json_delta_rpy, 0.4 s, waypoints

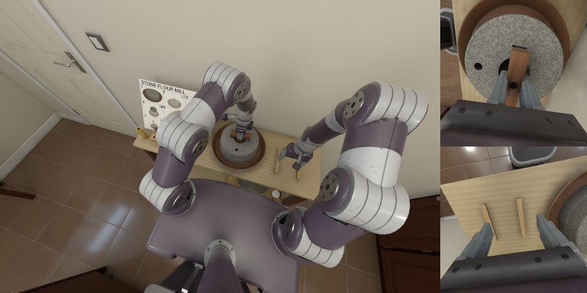R 385 -209 157, 1 0 -100, -1 100 0, 83. L 468 51 141, 0 0 -100, 100 0 0, 26. Base. Head 17 62. Camera 4 18 864, 44 14 -89, 30 -95 0

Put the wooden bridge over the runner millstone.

{"right": {"position": {"x": -0.1, "y": 0.3, "z": 0.1}, "rotation": {"roll": 0.1, "pitch": 0.1, "yaw": -0.5}}, "left": {"position": {"x": 1.4, "y": -1.8, "z": -19.2}, "rotation": {"roll": 0.0, "pitch": 0.0, "yaw": 0.2}, "grip": 0.00}, "base": {"forward": -0.1, "left": 0.1, "turn_left": 0.0}}
